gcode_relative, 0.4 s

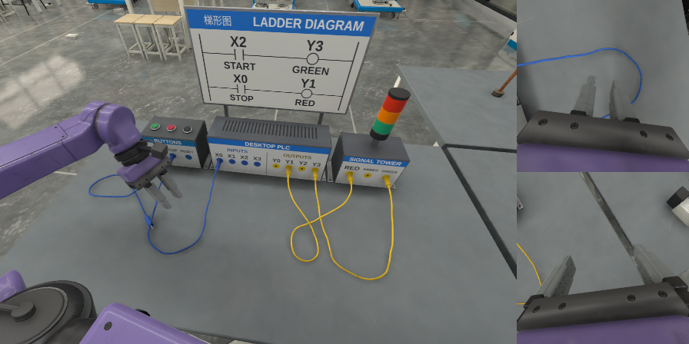R 410 -422 954, 49 -9 -86, -17 -98 0, 94. L 359 336 889, -10 -44 -89, -97 23 -1, 26. Base. Head 20 48. Camera 124 26 1352, 63 22 -75, 33 -94 0

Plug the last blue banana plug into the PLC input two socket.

T2 G91 G1 X-23.0 Y45.5 Z-27.1 A-0.2 B-0.2 C-12.4 S25.9
